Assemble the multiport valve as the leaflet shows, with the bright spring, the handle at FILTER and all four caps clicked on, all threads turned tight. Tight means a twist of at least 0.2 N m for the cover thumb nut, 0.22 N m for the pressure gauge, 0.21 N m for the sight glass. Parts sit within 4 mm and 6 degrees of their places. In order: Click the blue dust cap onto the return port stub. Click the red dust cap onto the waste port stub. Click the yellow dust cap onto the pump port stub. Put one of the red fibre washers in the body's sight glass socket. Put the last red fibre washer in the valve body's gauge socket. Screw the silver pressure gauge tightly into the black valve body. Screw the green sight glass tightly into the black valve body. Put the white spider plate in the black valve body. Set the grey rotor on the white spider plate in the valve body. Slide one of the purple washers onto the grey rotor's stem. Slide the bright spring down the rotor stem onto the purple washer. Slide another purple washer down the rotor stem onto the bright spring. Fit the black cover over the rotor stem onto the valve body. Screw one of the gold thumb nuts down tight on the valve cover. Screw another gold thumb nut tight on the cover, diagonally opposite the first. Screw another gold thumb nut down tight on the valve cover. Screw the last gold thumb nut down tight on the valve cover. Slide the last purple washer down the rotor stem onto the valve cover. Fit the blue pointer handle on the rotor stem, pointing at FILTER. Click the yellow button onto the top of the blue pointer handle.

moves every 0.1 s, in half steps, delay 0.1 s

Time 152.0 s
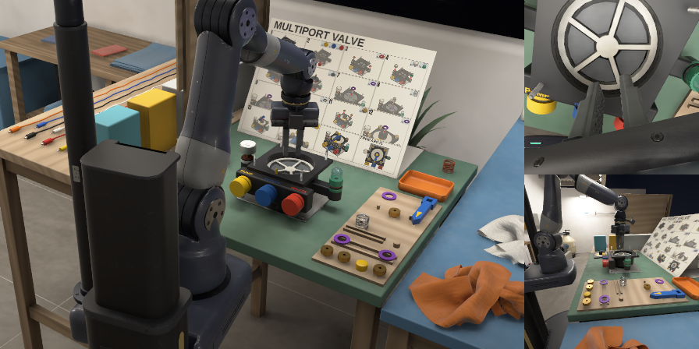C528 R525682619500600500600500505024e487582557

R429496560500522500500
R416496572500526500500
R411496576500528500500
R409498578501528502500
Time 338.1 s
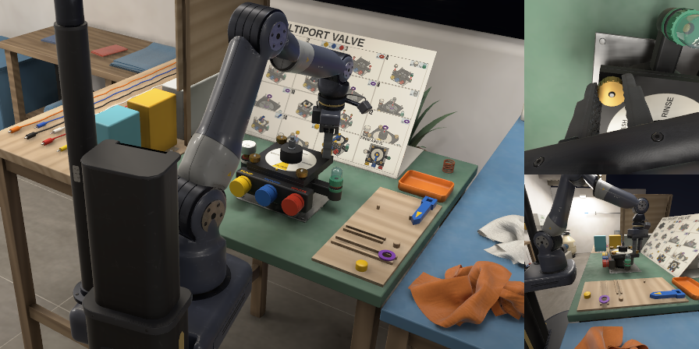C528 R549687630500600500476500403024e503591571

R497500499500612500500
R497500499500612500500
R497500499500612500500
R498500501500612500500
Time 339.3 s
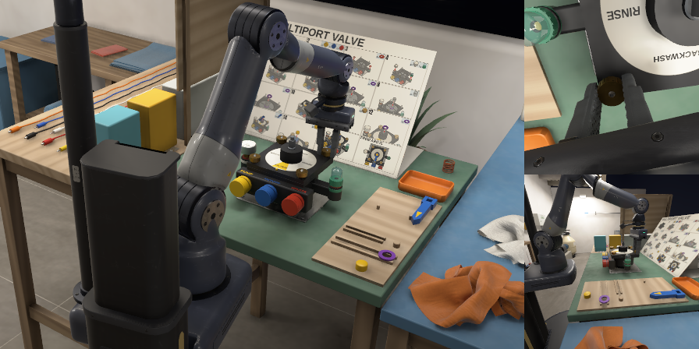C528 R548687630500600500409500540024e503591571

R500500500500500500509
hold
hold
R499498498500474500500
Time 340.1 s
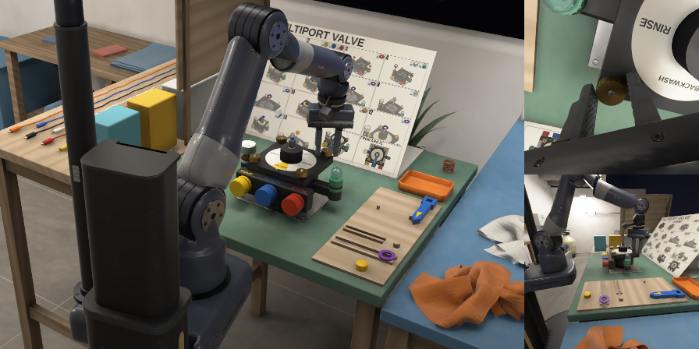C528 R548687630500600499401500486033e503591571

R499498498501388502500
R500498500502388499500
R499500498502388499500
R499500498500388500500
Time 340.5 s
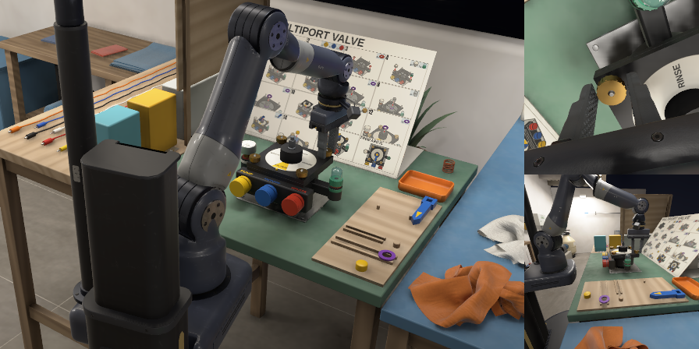C528 R548687631500600500444500417033e503591571

R501498497500388500500
R500498500500388500500
R499498498500386500500
R499500498500388500500
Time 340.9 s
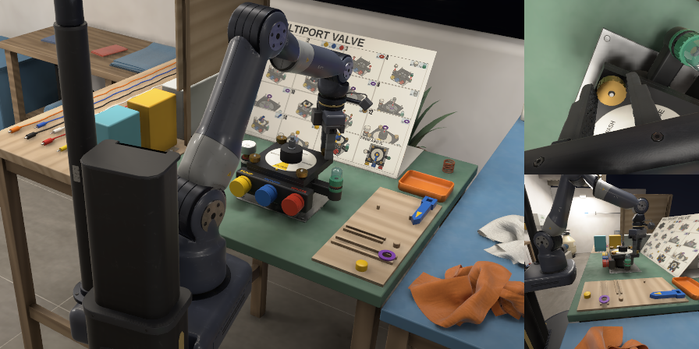C528 R548687631500600500526500403033e503591571

R499500498500390500500
R499498498500388500500
R499498498500386500500
R500498500500388500500
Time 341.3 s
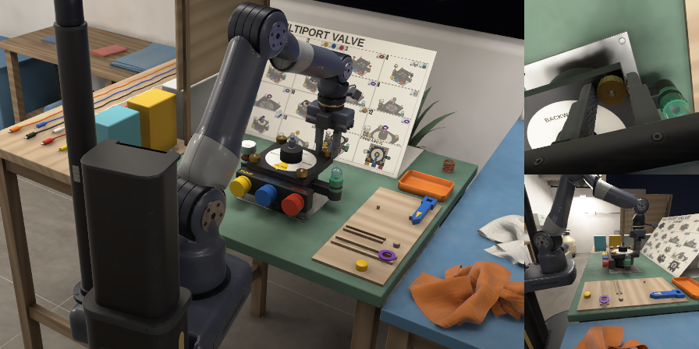C528 R548687630500600500590500456033e503591571

R500500500500390500500
R499500498500386500500
R499500498500386500500
R501498497500388500500
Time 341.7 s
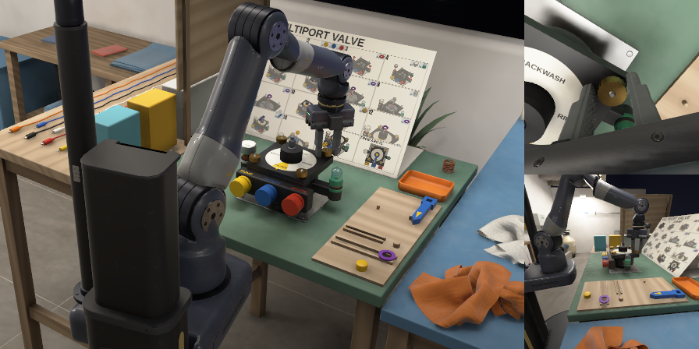C528 R548687630500600500593500537033e503591571

R499498498500388500500
R499498498500388500500
R499500498500390500500
R500500500500388500500
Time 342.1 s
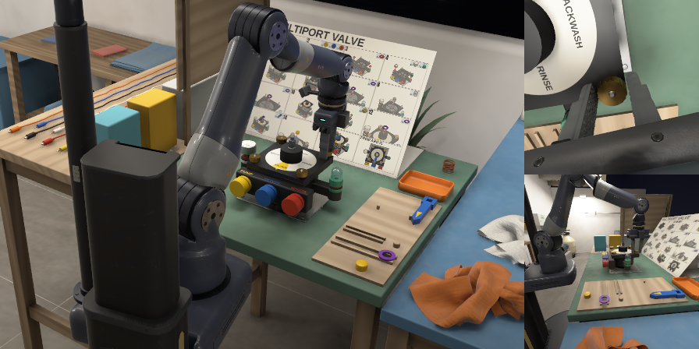C528 R548687630500600499534501594033e503591571

R499500498500388500500
R499498498502396499500
R499498498503410501500
R499498498500436500467
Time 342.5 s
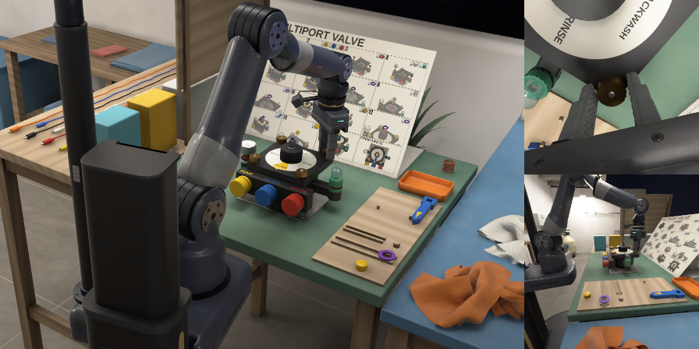C528 R548687630500600500456500590033e502591571

R502498499500470500500
hold
hold
hold
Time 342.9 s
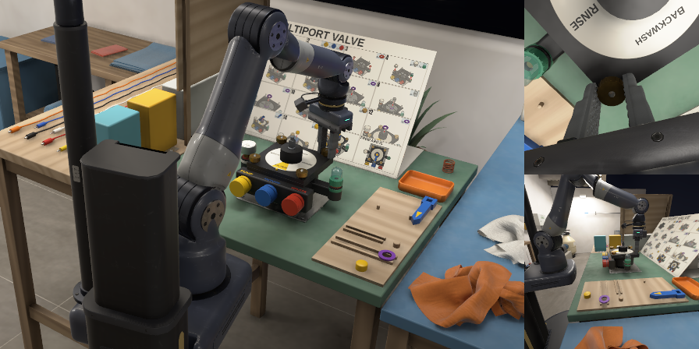C528 R548687630500600500438500579026e503591571

hold
R500500500500526500500
R500500500500570500500
R500500500500602500500
R500500500500614500500
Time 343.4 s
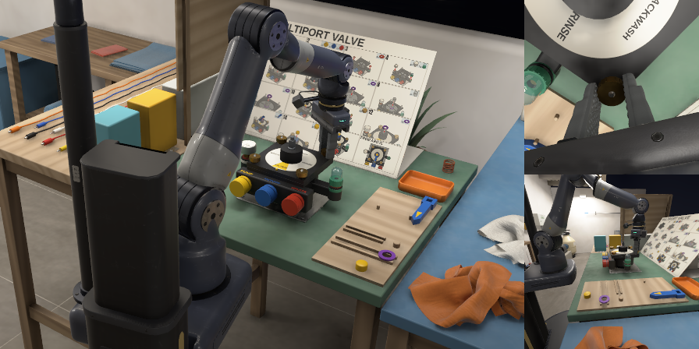C528 R548687630500600500468500595026e503591571

R499500498500612500500
R499500498500612500500
R499500498500612500500
R499500498500612500500
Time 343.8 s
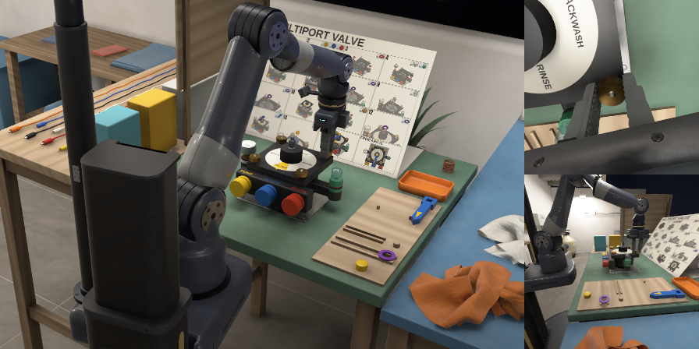C528 R548687631500600500550500587026e503591571

R499500498500612500500
R499500498498614501500
R499500498498612501500
R499500498500612500500
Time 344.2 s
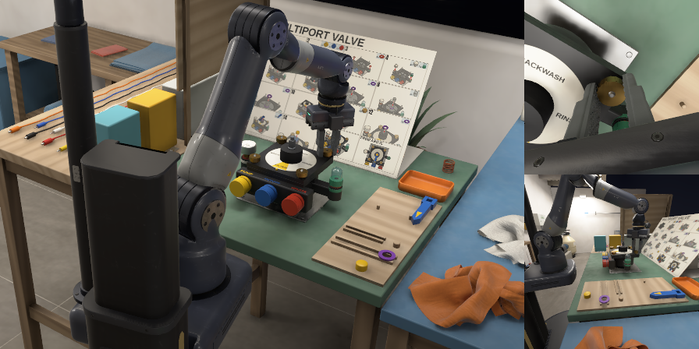C528 R548687631500600500598500520026e503591571

R499500498500612500500
R499500498500612500500
R499500498500612500500
R499500498500612500500
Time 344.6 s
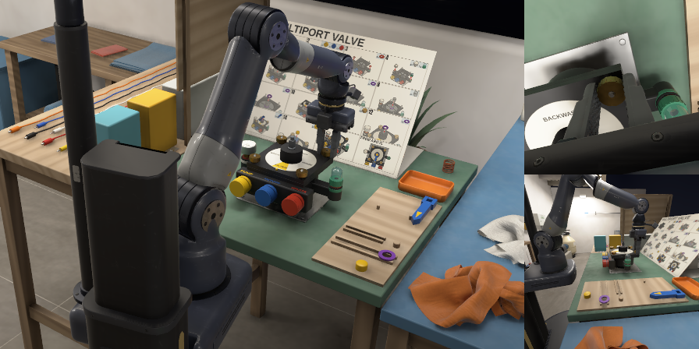C528 R549687631500600500580500440026e503591571

R499500498500612500500
R499500498500610500500
R499500498500614500500
R497500499500614500500
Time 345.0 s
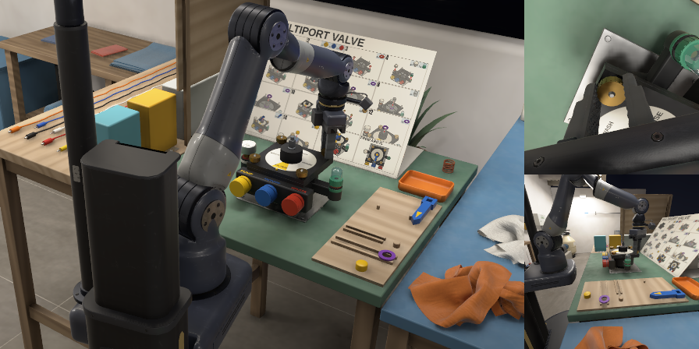C528 R549687630500600500509500400026e503591571

R497500499500614500500
R497500499500612500500
R497500499500612500500
R497500499500612500500
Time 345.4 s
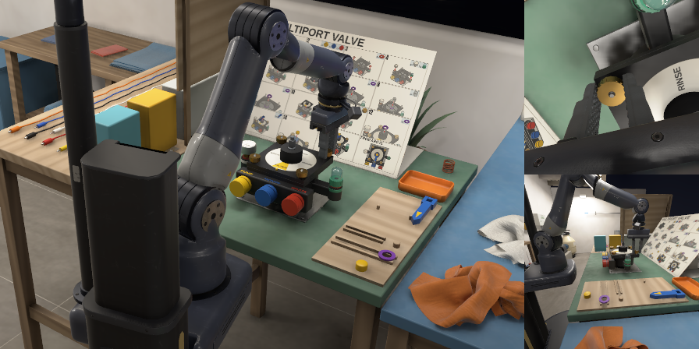C528 R549687630500600500431500428026e503591571

R497500499500612500500
R499500498500612500500
R500500500500604500500
R500500500500592500500
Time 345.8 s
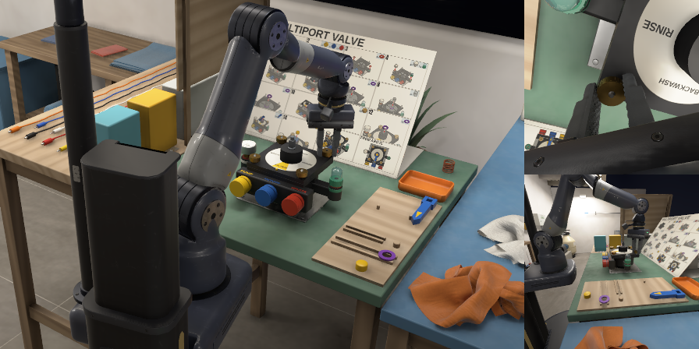C528 R548687630500600500400500503026e503591571

R500500500500566500500
R500500500500530500500
hold
hold
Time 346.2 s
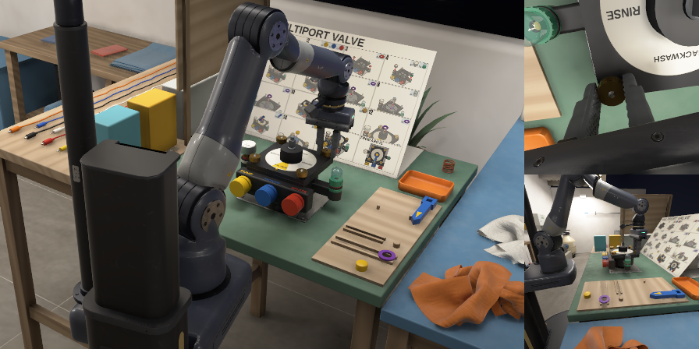C528 R548687630500600500409500541026e503591571

R500500500500500500510
R500500500500500500507
hold
R499498498
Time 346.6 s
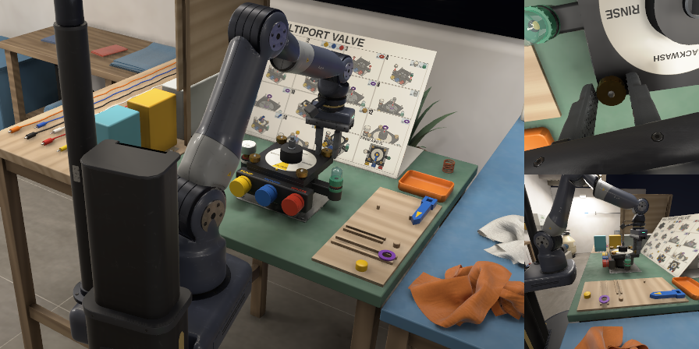C528 R548687631500600500409500541033e503591571

R499498498500492500500
R499498498500452500500
R499498498500410500500
R499498498500390500500
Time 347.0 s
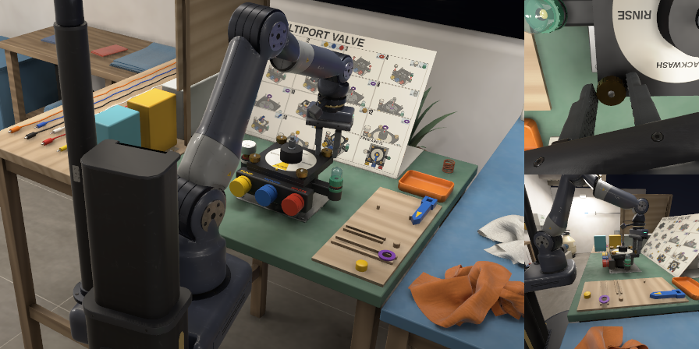C528 R548687631500600500402500517033e503591571

R499500498500388500500
R499500498500388500500
R499500498501388502500
R499498498501388502500
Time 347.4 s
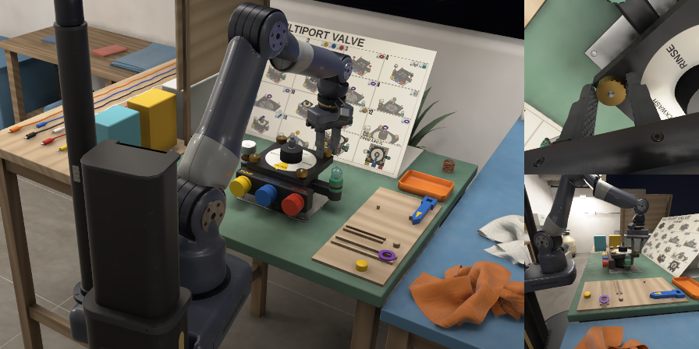C528 R548687630500600500421500438033e503591571

R501498497500388500500
R500498500500386500500
R500500500500388500500
R499500498500388500500
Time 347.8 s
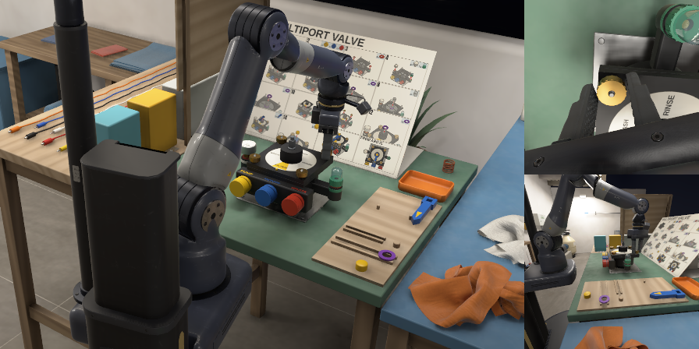C528 R548687631500600500494500400033e503591571

R499498498500388500500
R499498498500388500500
R499500498501386502500
R499500498501388502500
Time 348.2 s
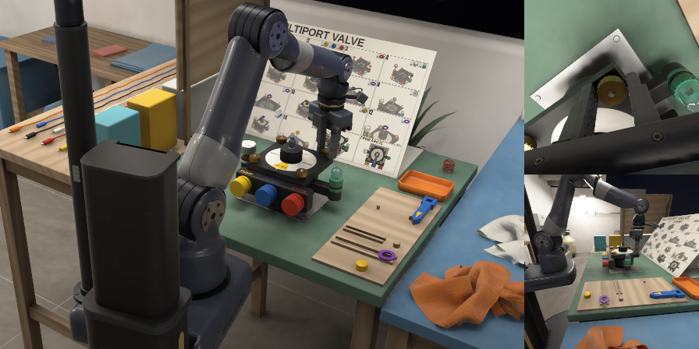C528 R548687630500600500570500429033e503591571

R499498498500388500500
R499498498502386499500
R500498500500388500500
R502500499500388500500
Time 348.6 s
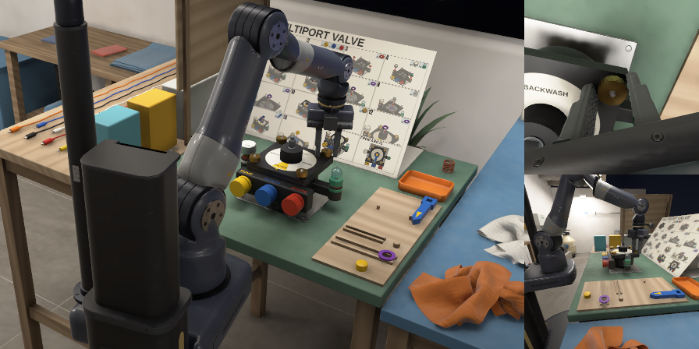C528 R548687630500600500600500507033e503591571

R499500498500390500500
R499498498500388500500
R499498498500386500500
R499500498500388500500
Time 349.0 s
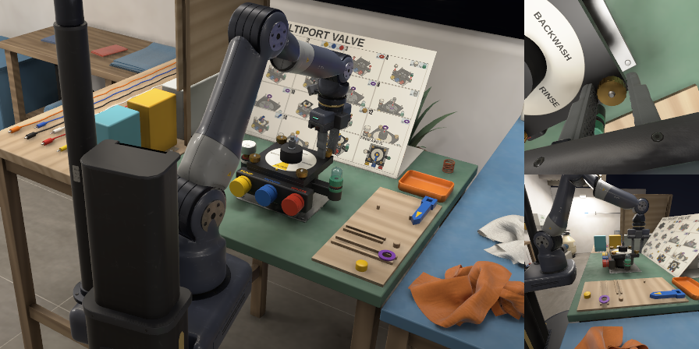C528 R548687631500600499561501579033e503592571

R499500498502390499500
R499498498502388499500
R499498498500390500500
R500498500500402500500
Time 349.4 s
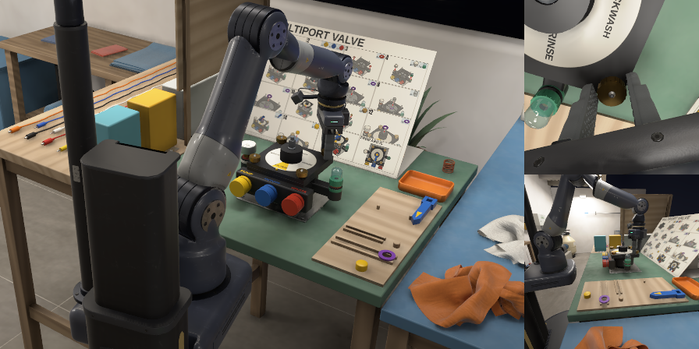C528 R548687630500600500482500598033e503591571

R500500500500420500467
R501500497500454500500
hold
R499498498500498500500
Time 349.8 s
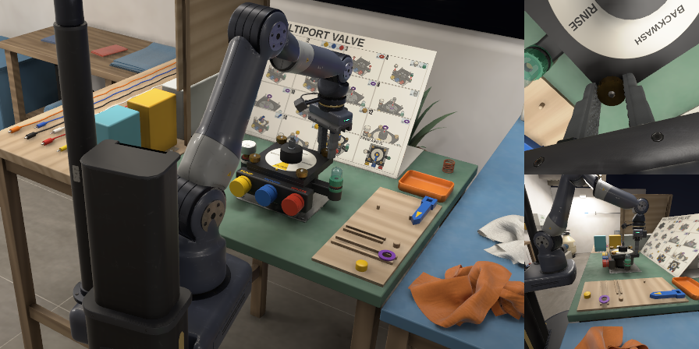C528 R548687630500600500438500579026e503591571

R499498498500508500500
R499500498500546500500
R499500498500588500500
R499500498500608500500
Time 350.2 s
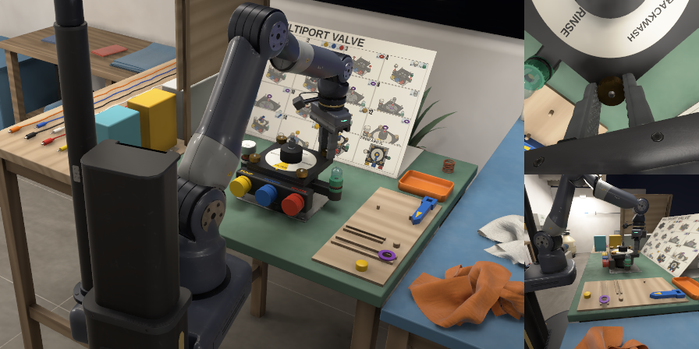C528 R548687630500600500458500591026e503591571

R499500498500614500500
R499500498500612500500
R499500498500612500500
R499500498500612500500
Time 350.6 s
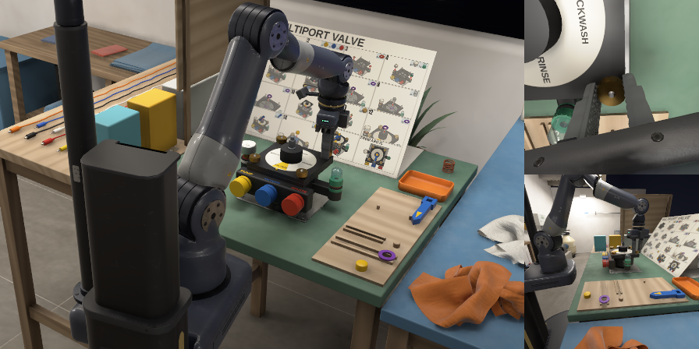C528 R548687630500600500541500591026e503591571

R499500498500612500500
R499500498500612500500
R499500498500614500500
R499500498500612500500
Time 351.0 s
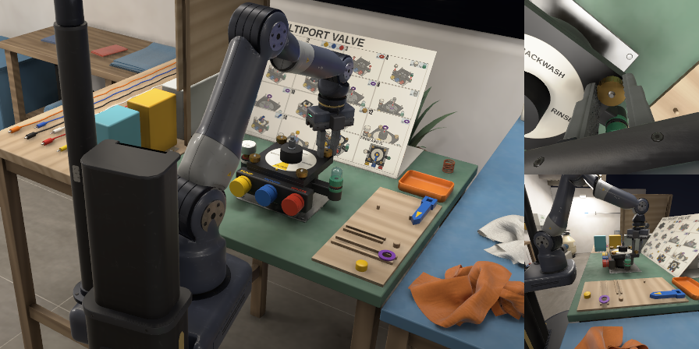C528 R548687631500600500595500530026e503591571

R499500498500610500500
R499500498500610500500
R499500498500612500500
R499500498500614500500
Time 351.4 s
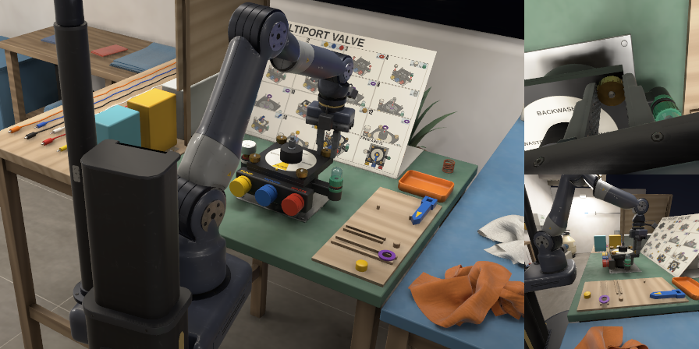C528 R548687631500600500586500449026e503591571

R499500498500614500500
R499500498498612501500
R499500498498612501500
R499500498500612500500
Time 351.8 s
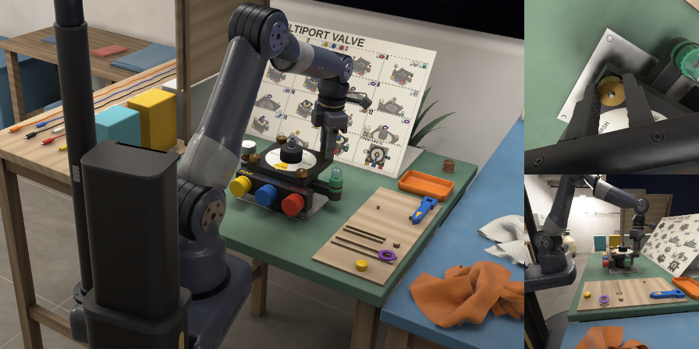C528 R549687630500600500518500402026e503591571

R499500498500610500500
R499500498500610500500
R499500498500612500500
R499500498500612500500
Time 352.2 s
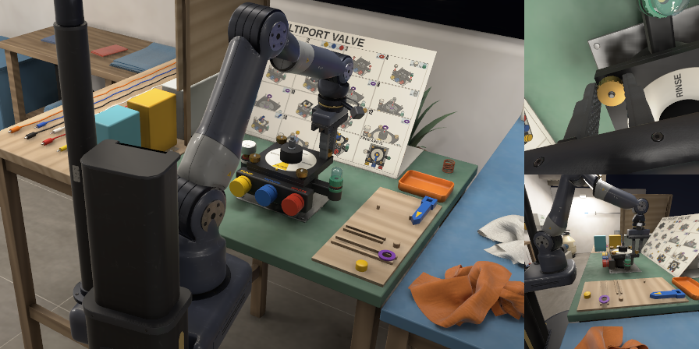C528 R548687630500600500439500421026e503591571

R499500498500612500500
R499500498500612500500
R499500498500610500500
R499500498500598500500
